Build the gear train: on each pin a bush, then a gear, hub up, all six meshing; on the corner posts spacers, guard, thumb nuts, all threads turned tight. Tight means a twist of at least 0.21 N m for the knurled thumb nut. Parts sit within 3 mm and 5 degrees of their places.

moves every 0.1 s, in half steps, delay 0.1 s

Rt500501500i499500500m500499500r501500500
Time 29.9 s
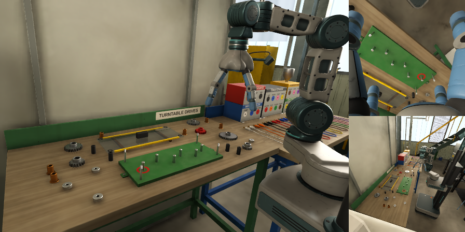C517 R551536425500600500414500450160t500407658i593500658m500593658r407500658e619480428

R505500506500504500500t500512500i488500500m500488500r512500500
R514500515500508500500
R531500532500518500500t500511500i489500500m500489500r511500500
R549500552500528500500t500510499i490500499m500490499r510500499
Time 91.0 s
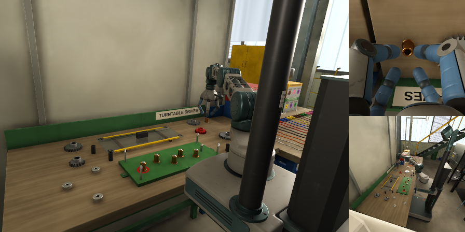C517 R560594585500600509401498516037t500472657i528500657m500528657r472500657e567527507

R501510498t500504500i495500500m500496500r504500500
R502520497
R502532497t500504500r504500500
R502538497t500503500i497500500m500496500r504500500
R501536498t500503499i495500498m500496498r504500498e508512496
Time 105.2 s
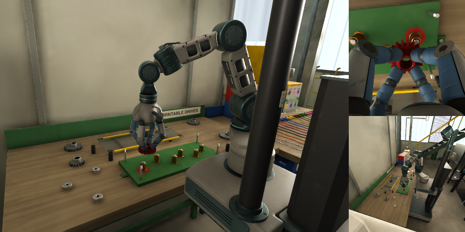C517 R480583427500600500403500525023t500478655i521500655m500519655r479500655e545486439

R490498483i470497481m500473483r530497481
R496498495i470497481r530497481
Rt500521489i470497481r530497481
Ri470496481r530496481
Ri470496481r530496481
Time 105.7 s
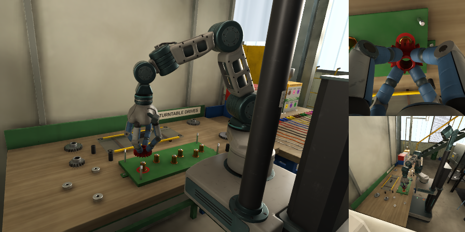C517 R477583423499600500403499525023t500478655i521500655m500519655r479500655e541487438

Ri470496481r530496481
Ri470496481r530496481
R502498501i470496480r530496481
Ri470496480r530496481
Ri470496480r530496481
Ri470496481r530496481
Ri470496481r530496481
Rt500521488i470496481r530496481
R501504498i470496481m500474484r530496481
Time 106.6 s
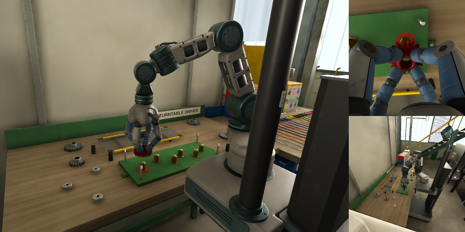C517 R478583423499600500403499525023t500478655i521500655m500519655r479500655e542487438

R501514498i470496481r530496481
R501526498498500499500i470496481r530496481
R500538500i470496481r530496481
R502540501i470496481r530496481
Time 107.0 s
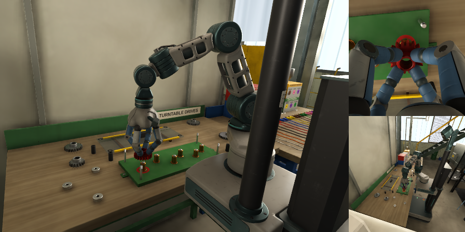C517 R478587423500600499403500525022t500478655i521500655m500519655r479500655e540488437

R502532501i470496481r530496481
R501526498i470496481r530496481
R500528500i470496480r530496481
R500530500i470496481r530496481
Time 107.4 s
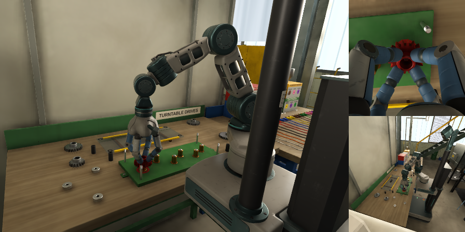C517 R478594423500600499403500525022t500478655i521500655m500519655r479500655e537489437

R500526500i470496481r530496481
R501518498i470496481r530495481
Ri470495480r530495481
Ri470495480r530495481
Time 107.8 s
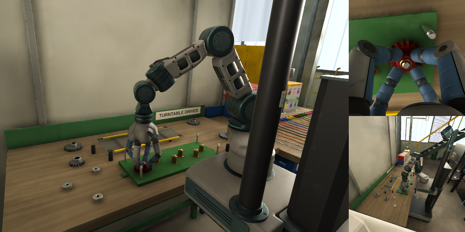C517 R478599423500600499403500525022t500478655i521500655m500519655r479500655e535491436

R500500500t500522488i470495480r530495481
Ri470495481r530495481
Ri470495481r530495481
Rt500520489i471497482m500476486r529497482
R500502500t500510496i485498493m500488494r515498493
Rt500499500i501500500m500501500r499500500
R500500500t500498500i502500500m500502500r497500500
Rt500496500i504500500m500504500r496500500
R500490500
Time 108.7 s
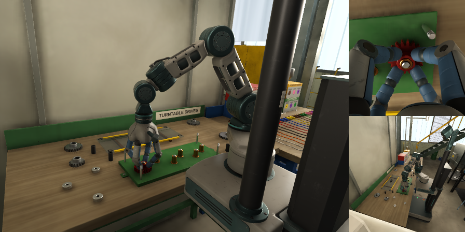C517 R478599423500600499403500525026t500476656i523500656m500521656r477500656e535491436

R500476500
R505452506t500499501i503500501m500505501r497500501e530490506
R514428515t500497501i504500501m500506501r496500501
R537430534t500497501i505500501m500506501r495500501
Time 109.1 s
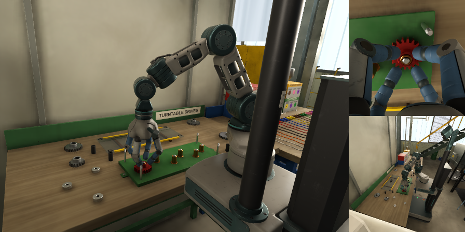C517 R478594423500600499403500525032t500473656i526500656m500524656r474500656e537490437

R560452557501498498500t500497501i504500501m500505501r496500501
R578476574t500496501i505500501m500505501r495500501
R583490580
R586498580498498499500
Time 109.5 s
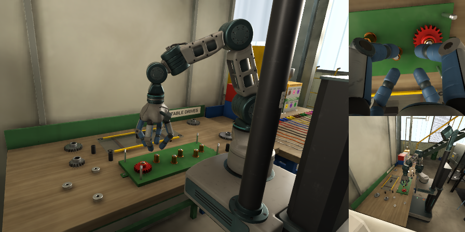C517 R489584434500600500403500524042t500469657i531500657m500531657r469500657e553485441

R586500580
R586500580501498498500t500499500
R583500580
R581500579501498498500
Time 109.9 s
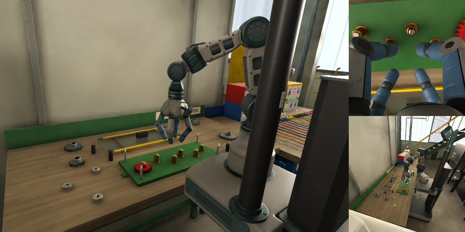C517 R507583450500600499403500523047t500467657i533500657m500533657r467500657e569482443

R583500580
R584500579501498498500
R584500579
R583500580
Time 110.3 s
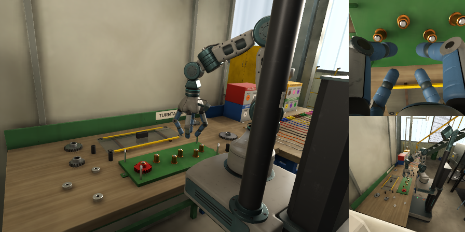C517 R524583467500600499402500522047t500467657i533500657m500533657r467500657e580481442

R583500580501498498500
R583498580
R584498579
R584500579
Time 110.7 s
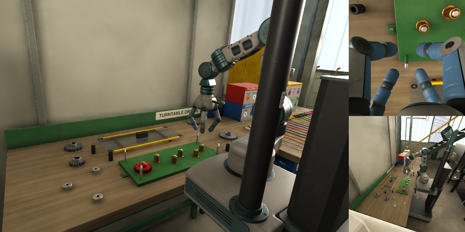C517 R541583484500600499402500521047t500467657i533500657m500533657r467500657e586481442

R583500580503498500500
R583500580e515512528
R583500580501498498500
R584504579
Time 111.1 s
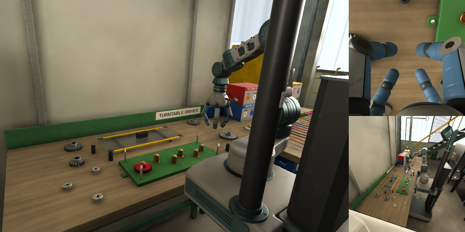C517 R558583500500600499402500519047t500467657i533500657m500533657r467500657e589482446

R582508582503498500500
R576520576503498500500
R570536567
R548544546
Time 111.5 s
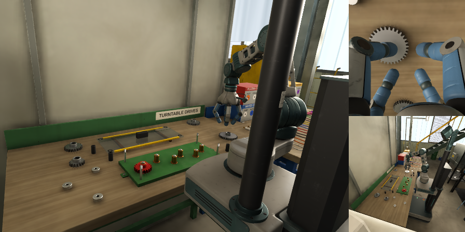C517 R575585517500600499402500518047t500467657i533500657m500533657r467500657e591486456

R524542524501498498500
R507528507
hold
hold
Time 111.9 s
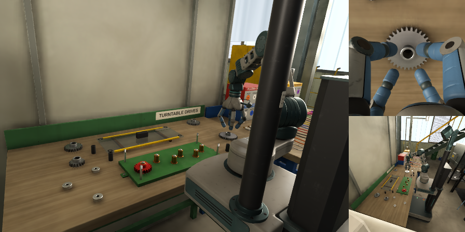C517 R582593523500600499401501517047t500467657i533500657m500533657r467500657e592490463

hold
hold
hold
hold
R498500499
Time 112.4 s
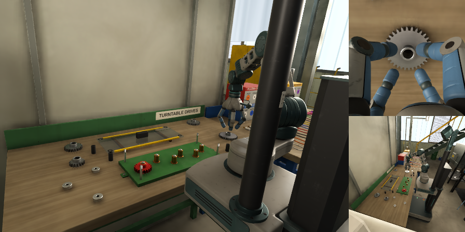C517 R582593523501600500401501517047t500467657i533500657m500533657r467500657e592489463

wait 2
R499502502t500501500i499500500m500499500
R499510502t500505500i495500500m500495500r504500500
R497522500
R497536500500500503500t500505500i495500500m500495500r504500500
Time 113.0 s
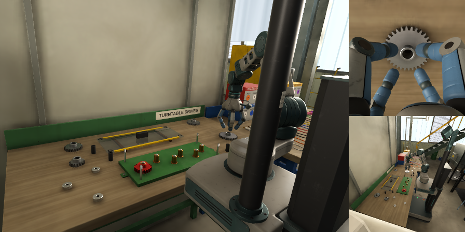C517 R582595523501600500401501517043t500469657i531500657m500531657r468500657e592490464

R496544502t500501500i499500500m500499500r501500500
R499540502t500506498i491500497m500491497r509500497
R497528500t500501500i499500500m500499500r502500500e501514508
R498514499t500505498i492500497m500492497r508500497
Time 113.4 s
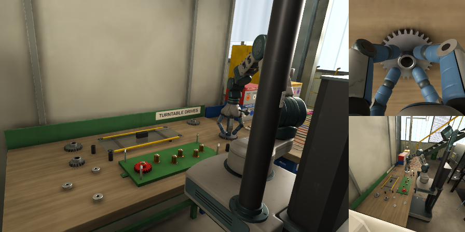C517 R581603524500600500401500517032t500474656i525500656m500525656r474500656e591492468

Rt500509497i486500494m500486494r513500495
Rt500517492i474500486m500474486r526500487
Rt500520489i469500481m500470481r530500482
hold
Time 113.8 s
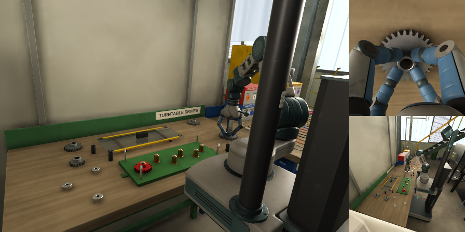C517 R581604524500600500401500517023t500478655i521500655m500520655r478500655e592494468

Rt500518490
Rm500472482
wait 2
R500486500
R500466500
R497430498
R488402489500502500500
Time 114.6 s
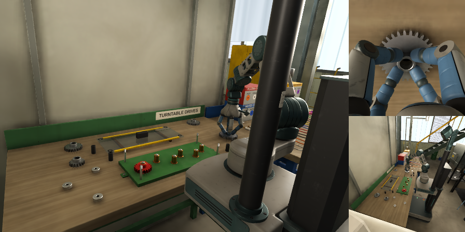C517 R581601524500600500401500517023t500478655i521500655m500520655r478500655e592493467

R463408469
R438432446
R419462428
R413482422500502500500
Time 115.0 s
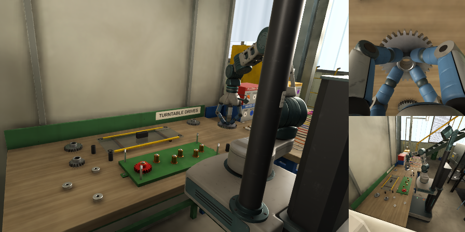C517 R574585518500600500402500518023t500478655i521500655m500520655r478500655e591486456

R413494419
R412496421
R412496421
R412496421499502502500
